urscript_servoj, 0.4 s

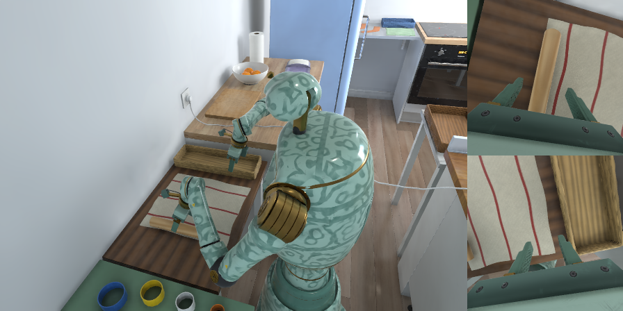R joints 77 57 -78 141 102 -114 120, 372 -206 935, 24 0 -97, -1 -100 0, 51. L joints 34 9 -37 112 62 -139 94, 488 96 871, 40 0 -92, 1 -100 0, 85. Torso joints 306. Base. Camera -6 738 1754, 29 -74 -60, -94 -33 -5
servoj([1.3417, 0.9886, -1.3624, 2.4585, 1.7779, -1.9933, 2.0885]) # right
rq_move(137) # right
servoj([0.6012, 0.1596, -0.6487, 1.9611, 1.0899, -2.4308, 1.6413]) # left
rq_move(57) # left
set_torso([0.306])
set_base([0.000, 0.000, 0.0000])

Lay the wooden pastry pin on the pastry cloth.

servoj([0.5988, 0.1685, -0.6542, 1.9567, 1.0775, -2.4081, 1.6306]) # left
